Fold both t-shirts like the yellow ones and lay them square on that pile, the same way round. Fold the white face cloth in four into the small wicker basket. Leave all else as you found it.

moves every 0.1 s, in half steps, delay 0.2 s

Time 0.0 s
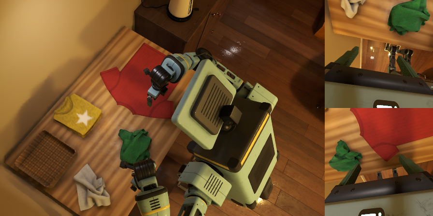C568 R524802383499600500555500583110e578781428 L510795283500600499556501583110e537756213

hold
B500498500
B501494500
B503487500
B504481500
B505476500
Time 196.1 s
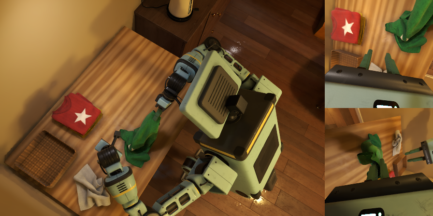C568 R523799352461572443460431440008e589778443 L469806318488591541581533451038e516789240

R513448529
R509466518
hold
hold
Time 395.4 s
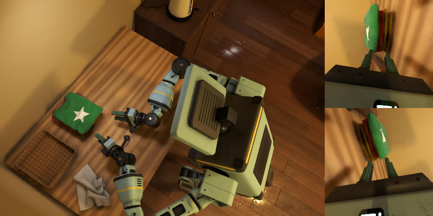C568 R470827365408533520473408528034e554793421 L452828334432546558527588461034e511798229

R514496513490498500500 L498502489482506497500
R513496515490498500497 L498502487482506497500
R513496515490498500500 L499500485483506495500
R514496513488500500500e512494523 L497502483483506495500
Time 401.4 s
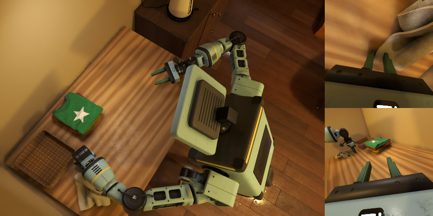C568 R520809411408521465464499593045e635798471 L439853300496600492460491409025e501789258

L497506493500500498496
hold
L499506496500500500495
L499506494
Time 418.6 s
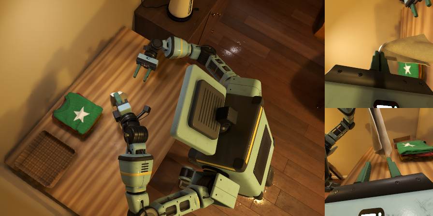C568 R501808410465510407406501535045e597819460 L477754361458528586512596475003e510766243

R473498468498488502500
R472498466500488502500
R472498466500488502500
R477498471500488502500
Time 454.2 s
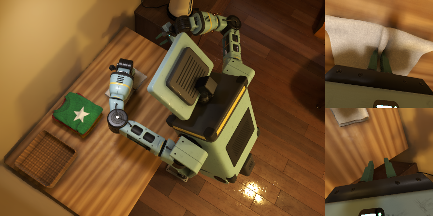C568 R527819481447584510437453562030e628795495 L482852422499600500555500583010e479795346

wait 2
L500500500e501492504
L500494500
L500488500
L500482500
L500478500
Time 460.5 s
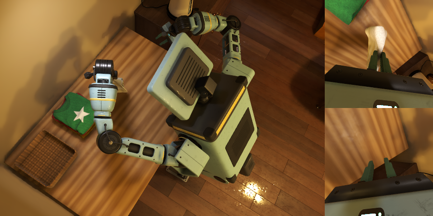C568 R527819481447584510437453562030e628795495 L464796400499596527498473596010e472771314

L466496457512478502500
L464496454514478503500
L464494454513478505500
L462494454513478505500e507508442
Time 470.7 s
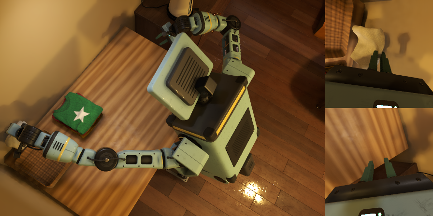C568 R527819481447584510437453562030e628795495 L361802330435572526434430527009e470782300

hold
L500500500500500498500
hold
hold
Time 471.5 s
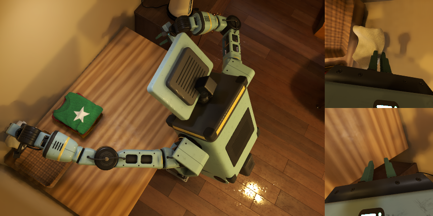C568 R527819481447584510437453562030e628795495 L361802330436572526433431527009e470781301

hold
hold
hold
hold
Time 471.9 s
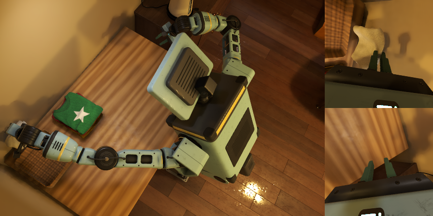C568 R527819481447584510437453562030e628795495 L361802330436572526433431527009e470781301

hold
hold
hold
hold
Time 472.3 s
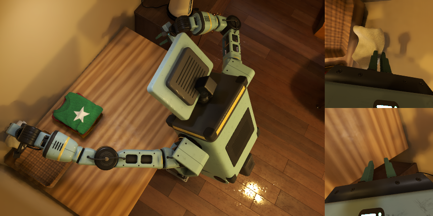C568 R527819481447584510437453562030e628795495 L361802330436572526433431527009e470781301

L500500500500500502500
L496498501501500506500
L491500502504500511500
L491502504506500513500
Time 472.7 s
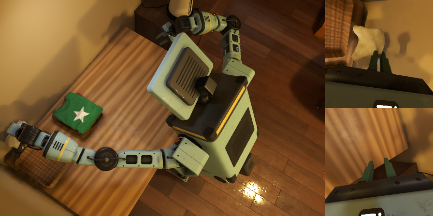C568 R527819481447584510437453562030e628795495 L361802330435571526434430527009e470782300

L493502505505500515500
L495500505506500513500e504508466
L495500503506502511500
L497500504504502509500
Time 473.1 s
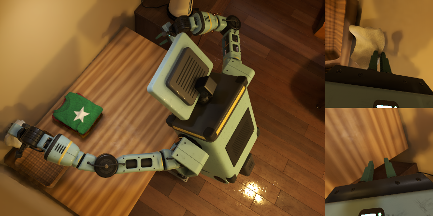C568 R527819481447584510437453562030e628795495 L359802331428563528441423524009e470785294

L498502502
L498504500
L500506500
L500508500
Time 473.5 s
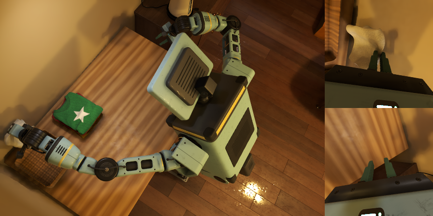C568 R527819481447584510437453562030e628795495 L359803332425559531445419522009e471786290

L500510500
L500512500
L500514500
L500518500
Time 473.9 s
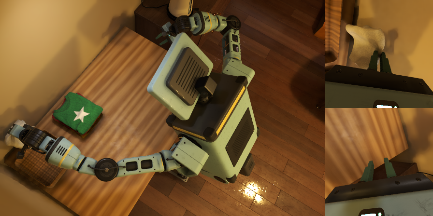C568 R527819481447584510437453562030e628795495 L359805332425559530445419522009e471787290

L500520498
L502522498500500502500
L502522500
L502524500
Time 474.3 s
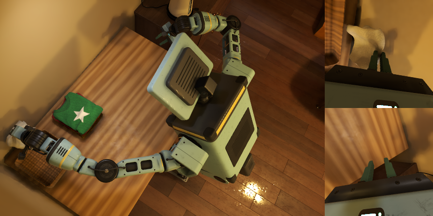C568 R527819481447584510437453562030e628795495 L359809331425559530445419522009e471789289

L500524498
L500514498
hold
hold
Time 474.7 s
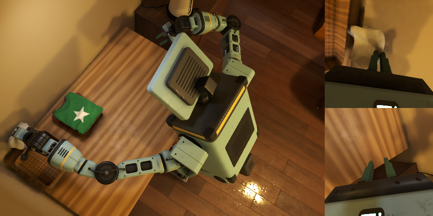C568 R527819481447584510437453562030e628795495 L359814331425559530446419523009e471791287

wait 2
L500502500
L502508500
L504512499
L505514497500502500500
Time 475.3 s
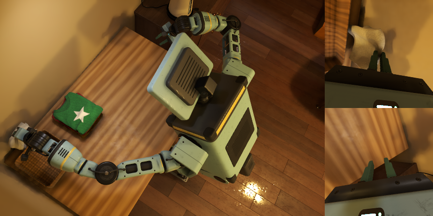C568 R527819481447584510437453562030e628795495 L359814331425559530446419523009e471792287

L507514495500504500500
L510514492502504500500
L512514490500504500500
L516516491500504498500
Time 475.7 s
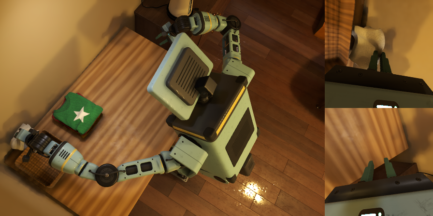C568 R527819481447584510437453562030e628795495 L361817330426559532446419523009e472793284

L519516487500504498500
L521514486498506498500
L523516484498506498500
L523516486498506498500
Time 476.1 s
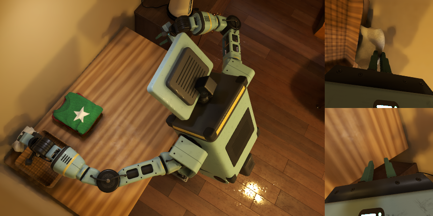C568 R527819481447584510437453562030e628795495 L364821328427560534446420525009e473795279

L523516486499506496500
L523516486499506496500
L521516486497504495500e510496480
L521514486495504493500
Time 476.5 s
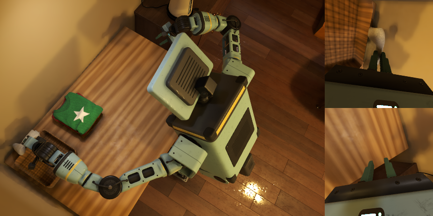C568 R527819481447584510437453562030e628795495 L369824325430562536445421528009e476796272

L521514486496504491500
L523518486494506489500
L523516486494506489500
L523516484494504489500
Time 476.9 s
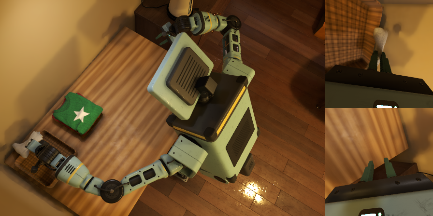C568 R527819481447584510437453562030e628794495 L374828321435566536442425532009e478796268

L521516484494502489500
L521516486494502489500
L523518486492502488500
L523518484492502488500
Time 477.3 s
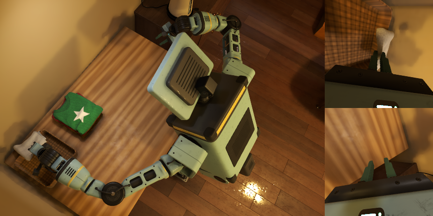C568 R527819481447584510437453562030e628794495 L379831318441573535437432537009e479796266

L521518484494502489500
L521518486494502489500
L521518488492502488500
L521520486492502488500
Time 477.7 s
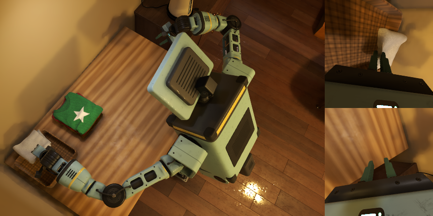C568 R527819481447584510437453562030e628794495 L383835315448579532432439541009e480796264

L521518486494502489500
L514512492
L505504497498500498500
hold
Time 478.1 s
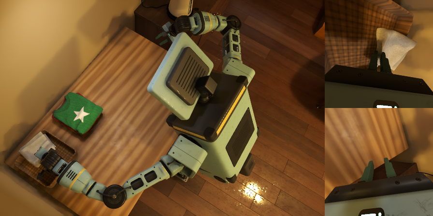C568 R527819481447584510437453562030e628794495 L388839312455584529429446545009e481796263

hold
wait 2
L502504498500500498500
L507506495498500498500
L509508494496500497500
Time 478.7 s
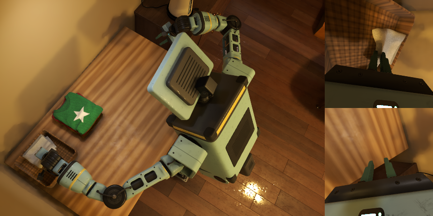C568 R527819481447584510437453562030e628794495 L388839312455585528428447545009e481796263

L511508494
L514510492499500496500
L514510490497500493500
L514510490497500493500
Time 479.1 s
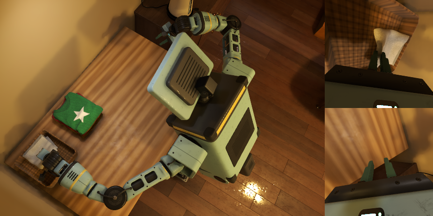C568 R527819481447584510437453562030e628794495 L390841310457586527427449546009e482796262

L516510489495500493500
L518510489495500493500
L518508491495500493500
L516510491497500493500
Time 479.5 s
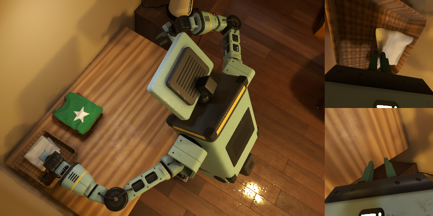C568 R527819481447584510437453562030e628794495 L393843308461589524425454547009e483796260

L512510492497500495500
L509508494
L509506496498500498500
L509506496
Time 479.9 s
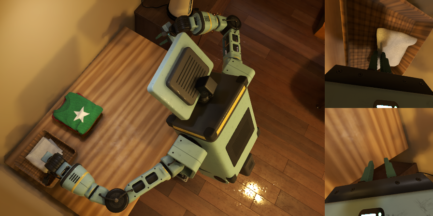C568 R527819481447584510437453562030e628794495 L396845306464591522423458548009e483796259

L507508497498500498500
hold
hold
L500500498
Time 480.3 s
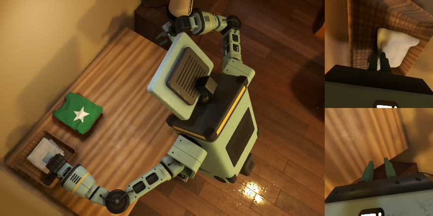C568 R527819481447584510437453562030e628794495 L398847306465591521423459548009e484797258

hold
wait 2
L500500500500500500514
L500500500500500500504
hold
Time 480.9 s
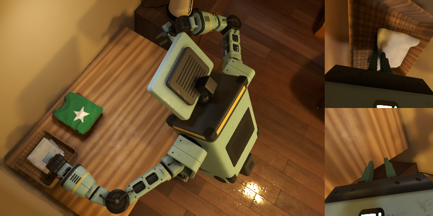C568 R527819481447584510437453562030e628794495 L398847305465591521423459548009e484797258

hold
L500500500498500498505
L502500500
L502500500498500498504e495492503
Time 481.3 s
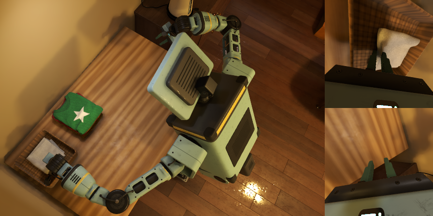C568 R527819481447584510437453562030e628794495 L398847305465591521423459548014e484797258

L500502500499500496500
hold
L500500500
L502500498498500500500
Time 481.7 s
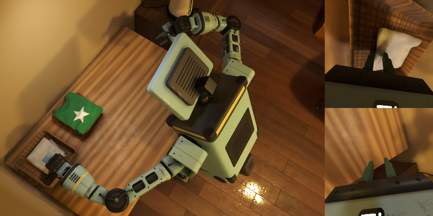C568 R527819481447584510437453562030e628795495 L398847305467592520422462549023e483796259

L502500498496500497500
L505500497497500493500
L507500495497500493500
L507498495495500493500
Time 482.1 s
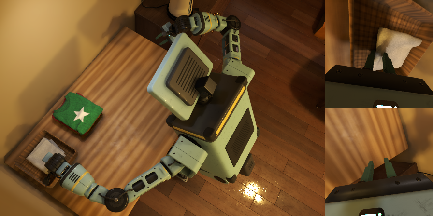C568 R527819481447584510437453562030e628795495 L398847305469593519421463549023e483796260

L507496497494500491500
L507496497496500491500
L507496495495500493500
L507496495495500493500
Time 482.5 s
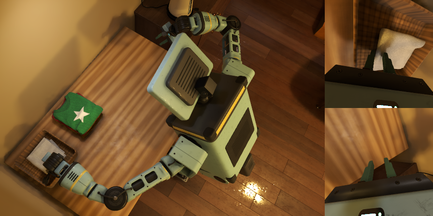C568 R527819481447584510437453562030e628795495 L400847304474595516419470551023e482795261

L507492497495500493500
L504486499
L502476498
L503468496
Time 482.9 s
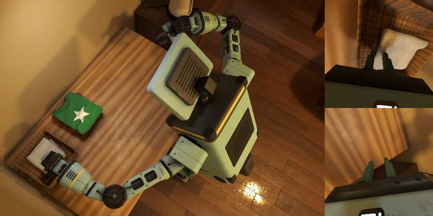C568 R527819481447584510437453562030e628795495 L401845304479597513418476551023e481794263

L503464496
L502462498500500500506
L504460501
L504458501502500502507
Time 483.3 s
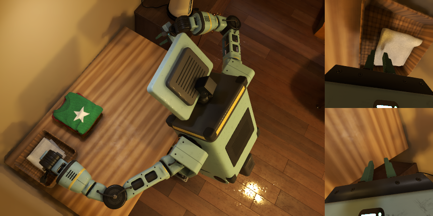C568 R527819481447584510437453562030e628795495 L402839303480597513418476552023e481793263

L506454499501500504500
L506450501501500504506
L507450503502500502500
L507448503504500503505
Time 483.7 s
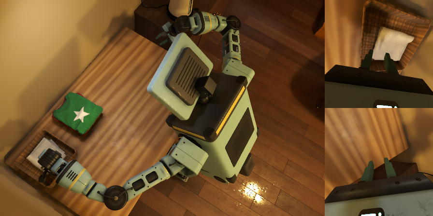C568 R527819481447584510437453562030e628795495 L403830303478597513418474551034e482791262

L509450504e504482499
L509454504502500502506e505484497
L507460505501500504500e505488497
L506468503
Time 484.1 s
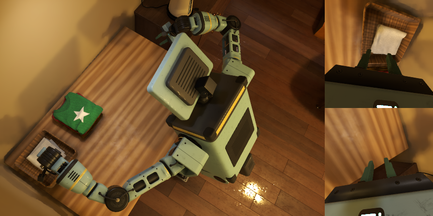C568 R527819481447584510437453562030e628795495 L405819303476596515419472551045e482788261

L506474503502500502500
L506480503502500500504
L506486503
L504490503500500500500
